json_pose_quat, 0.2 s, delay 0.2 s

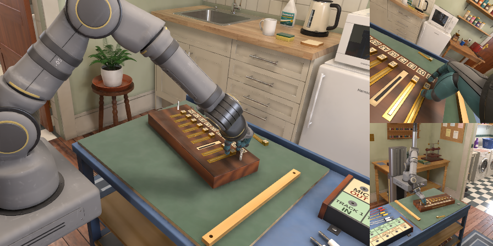R 527 -187 69, 9 29 -95, 97 -24 2, 14, tips 13 21 104, 13 58 106, 5 36 60. Base. Camera -71 -576 540, 63 60 -49, 71 -70 5
{"arm": {"position": [0.527, -0.187, 0.069], "rotation": [0.088, -0.775, -0.612, -0.129], "gripper": 0.014, "thumb": [0.013, 0.021, 0.104], "index": [0.013, 0.058, 0.106], "middle": [0.005, 0.036, 0.060]}, "base": [0.000, 0.000, 0.000]}

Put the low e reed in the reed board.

{"arm": {"position": [0.528, -0.186, 0.073], "rotation": [0.086, -0.783, -0.602, -0.130], "gripper": 0.013, "thumb": [0.012, 0.022, 0.104], "index": [0.012, 0.058, 0.106], "middle": [0.005, 0.036, 0.063]}}
